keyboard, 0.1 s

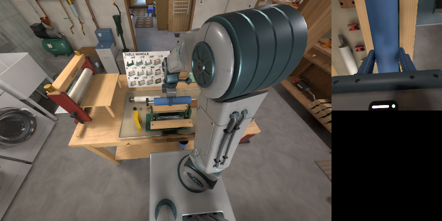R 25 493 433, 0 100 1, 7 1 -100, 47. Base. Camera 741, 0 81 59, 100 0 0

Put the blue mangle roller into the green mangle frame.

> a1 f13 s1 x10
